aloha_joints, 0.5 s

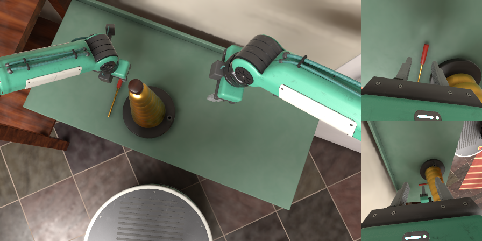R joints 116 39 -130 106 114 -51 149, 577 -169 302, 2 26 -97, -99 13 1, 60. L joints 81 22 -116 76 88 -60 46, 639 123 64, 0 0 -100, -19 -98 0, 46. Torso joints 692. Base. Camera 368 -99 1081, 14 1 -99, 9 -100 1
[1.407, 0.377, -2.018, 1.323, 1.530, -1.040, 0.800, 0.42, 2.032, 0.675, -2.264, 1.843, 1.993, -0.890, 2.595, 0.55, 0.692, 0.000, 0.000, 0.000]

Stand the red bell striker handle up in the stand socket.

[1.409, 0.378, -2.019, 1.327, 1.526, -1.038, 0.804, 0.42, 2.022, 0.685, -2.255, 1.838, 1.982, -0.900, 2.592, 0.55, 0.691, 0.000, 0.000, -0.001]
